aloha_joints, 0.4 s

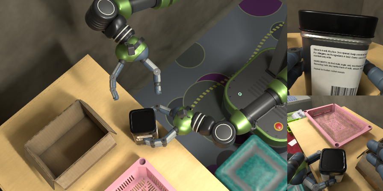R joints 5 53 62 70 -110 31, 796 -77 1361, 55 70 -46, 82 -55 13, 101, tips 0 -59 145, 12 58 147, -12 58 146. L joints -7 37 46 94 -65 -8, 820 -36 1201, 84 -54 0, -54 -84 0, 67, tips 0 42 145, 12 -43 146, -12 -43 146. Torso joints 816. Camera 1037 377 2421, -21 -37 -91, -73 67 -10
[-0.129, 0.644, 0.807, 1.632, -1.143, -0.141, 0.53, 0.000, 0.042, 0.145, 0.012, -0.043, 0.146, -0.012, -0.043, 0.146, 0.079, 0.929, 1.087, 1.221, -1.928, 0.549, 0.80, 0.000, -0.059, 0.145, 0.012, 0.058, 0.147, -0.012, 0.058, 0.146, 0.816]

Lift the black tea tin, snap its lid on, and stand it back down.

[-0.130, 0.645, 0.803, 1.633, -1.143, -0.144, 0.42, 0.000, 0.010, 0.137, 0.012, -0.016, 0.142, -0.012, -0.016, 0.142, 0.079, 0.930, 1.083, 1.220, -1.927, 0.547, 0.80, 0.000, -0.059, 0.145, 0.012, 0.058, 0.147, -0.012, 0.058, 0.146, 0.816]
